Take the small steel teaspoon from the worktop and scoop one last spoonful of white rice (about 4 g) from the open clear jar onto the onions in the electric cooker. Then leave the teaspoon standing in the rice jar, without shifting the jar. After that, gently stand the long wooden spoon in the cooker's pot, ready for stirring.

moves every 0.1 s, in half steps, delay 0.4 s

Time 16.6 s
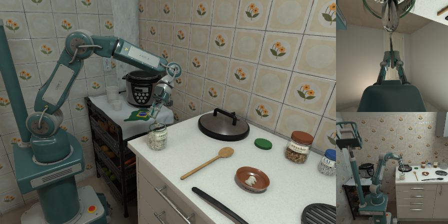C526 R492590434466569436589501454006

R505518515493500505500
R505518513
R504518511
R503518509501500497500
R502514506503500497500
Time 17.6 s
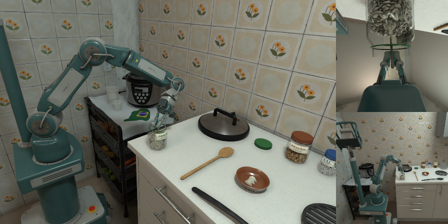C526 R496604440464564432589501454006

R489484483528500483500
R489490481532500484500
R489494481532500484500
R489496481532500484500
R488494479534500483500
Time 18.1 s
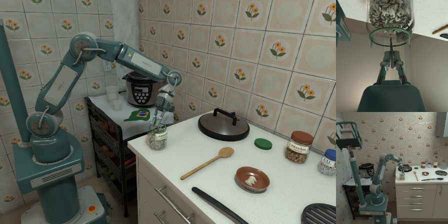C526 R494601438471578444589501454006

R488496479534500483500
R489498481532502484500
R489498483532500482500
R491498486532500482500
R492496490531500485500
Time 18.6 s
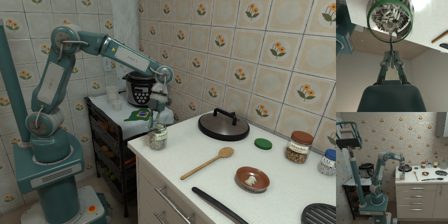C526 R492600432484595472589502455006

R495496493529500485500
R495496493527500486500
R495494491525500487500
R495492491524500489500
R495492493522500490500
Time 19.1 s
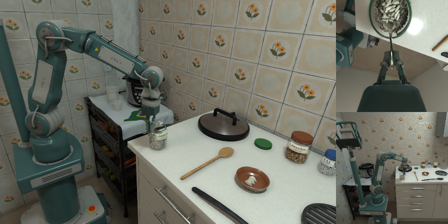C526 R490600429499600501589502455006

R495492493520500491500
R496492495516500492500
R497494497511500494500
R497494499
hold
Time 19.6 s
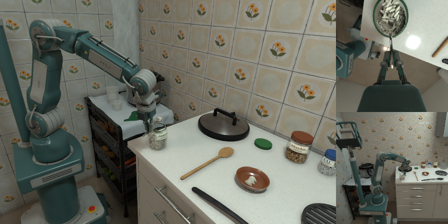C526 R489599427510597523590502456006

hold
hold
hold
hold
R498498501
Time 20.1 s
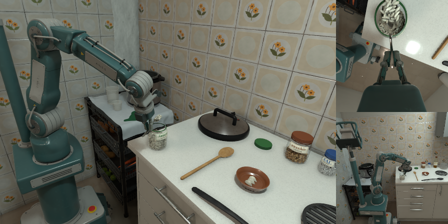C526 R489598426513595530590502456006

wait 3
R496486518502498499500
R495476538502496499500
R493472551500494500500
R492474560500492500500
R491474576500490500500
R489476587500488500500
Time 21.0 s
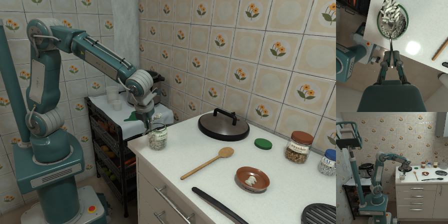C526 R488597429513594530590502457006

R488480596500486500500
R489484598502486499500
R489490600502488499500
R490494601502488499500
R488496602502488499500
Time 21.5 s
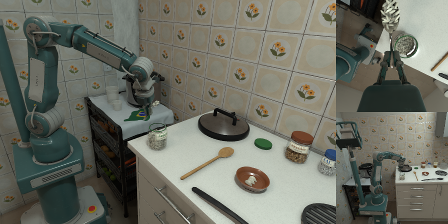C526 R486591449510595530594501465006

R490496601500488500500
R490496601500486500500
R490496601503486501500
R489498604503488501500
R488498602502488499500
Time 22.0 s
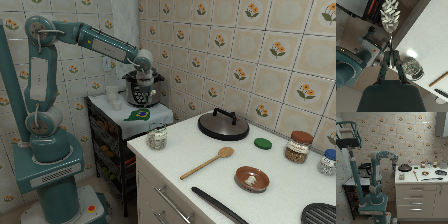C526 R483590477506595532597501477006

R490496601502488499500
R490496601502488499500
R490496601502486499500
R490496601502486499500
R490496601500488500500
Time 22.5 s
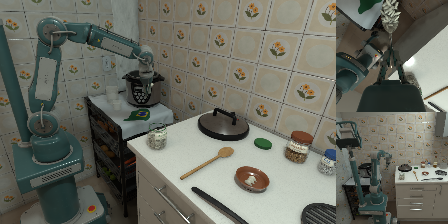C526 R481589506502595532599502489006

R490498601500488500500
R490498601503488501500
R490496601503488501500
R491496599502488499500
R489496600502486499500
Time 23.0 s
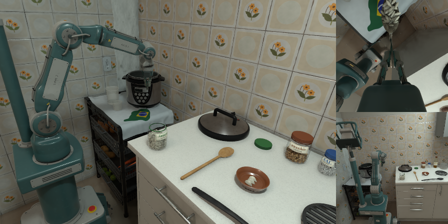C526 R478589534498595532600502501006

R489498600502486499500
R489498600502488499500
R490498595501490497500
R490498591500490494500
R490498584497492491500
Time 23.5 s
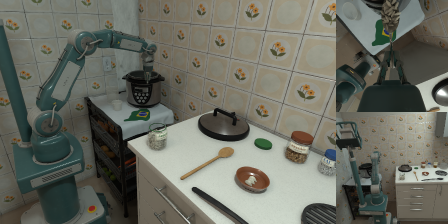C526 R475589563494595532599502513006

R491500576496494489500
R491500563494496483500
R491498550492498477500
R493496539492500473500
R494496530489500470500
